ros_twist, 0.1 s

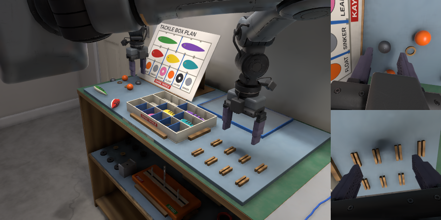R 447 -297 97, 0 0 -100, 1 -100 0, 93. L 538 378 77, 0 -1 -100, -100 0 0, 48. Base. Camera -153 -692 510, 56 70 -45, 78 -62 1

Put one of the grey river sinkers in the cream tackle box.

right_twist: {linear: {x: 0.000, y: 0.000, z: 0.000}, angular: {x: 0.00, y: 0.00, z: 0.00}}
right_gripper: {position: 0.093}
left_twist: {linear: {x: 0.001, y: 0.004, z: -0.029}, angular: {x: 0.00, y: 0.00, z: 0.00}}
left_gripper: {position: 0.048}
cmd_vel: {linear: {x: 0.000, y: 0.000}, angular: {z: 0.00}}
